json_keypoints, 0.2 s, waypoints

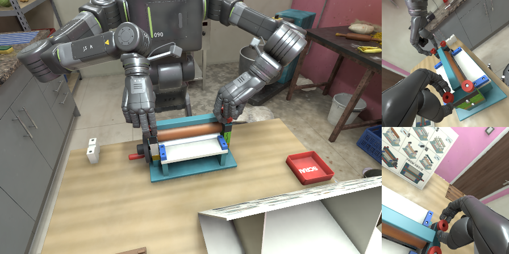R 514 -124 1060, 0 1 -100, 100 -9 0, 21, tips 15 29 124, 24 65 126, 7 65 125, -10 40 66, -21 39 59. L 519 98 1060, 0 0 -100, -1 100 0, 19, tips 15 -31 124, 24 -66 125, 6 -64 125, -10 -40 65, -22 -39 58. Base. Camera 966 -115 1429, -75 17 -64, 23 97 -1
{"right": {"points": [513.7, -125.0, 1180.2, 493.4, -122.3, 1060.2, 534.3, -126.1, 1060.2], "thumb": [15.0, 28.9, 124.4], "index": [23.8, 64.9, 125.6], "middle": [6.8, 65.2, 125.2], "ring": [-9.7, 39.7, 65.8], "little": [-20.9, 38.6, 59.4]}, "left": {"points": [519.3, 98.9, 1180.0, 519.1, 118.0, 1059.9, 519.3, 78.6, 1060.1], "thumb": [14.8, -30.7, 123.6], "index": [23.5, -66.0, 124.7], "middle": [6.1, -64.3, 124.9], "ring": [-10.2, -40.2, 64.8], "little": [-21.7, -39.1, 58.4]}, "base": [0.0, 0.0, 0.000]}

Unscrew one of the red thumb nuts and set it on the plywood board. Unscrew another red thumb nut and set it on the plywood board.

{"right": {"points": [513.2, -124.7, 1180.3, 501.6, -124.0, 1060.3, 524.5, -124.5, 1060.3], "thumb": [17.0, 48.1, 118.7], "index": [22.7, 56.8, 123.0], "middle": [5.8, 58.5, 122.2], "ring": [-9.7, 39.7, 62.5], "little": [-20.5, 38.7, 56.7]}, "left": {"points": [518.5, 98.5, 1180.3, 517.1, 109.7, 1060.3, 519.1, 87.1, 1060.3], "thumb": [16.8, -48.6, 118.0], "index": [22.7, -56.7, 122.9], "middle": [6.1, -56.4, 121.9], "ring": [-9.9, -40.6, 61.7], "little": [-21.1, -39.8, 55.6]}, "base": [-0.1, 0.0, 0.000]}
